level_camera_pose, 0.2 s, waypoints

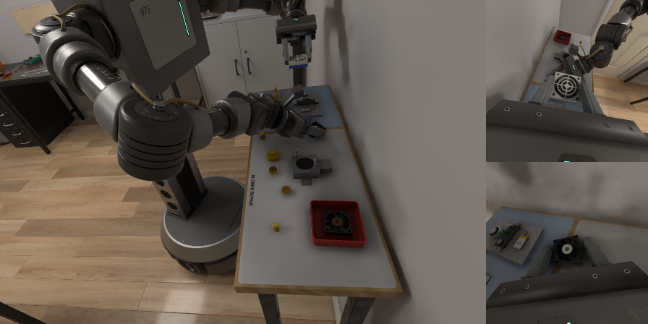R 140 444 619, 76 57 33, 40 0 -92, 63. L 111 274 714, -8 53 -85, -100 0 9, 50. Base. Camera 461, -10 66 74, 99 15 0
R535611405576557533540500408063 L528569428492553415400500509050 B500500500

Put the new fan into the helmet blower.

R535611405576556533540500408062 L528569428493553415400500508047
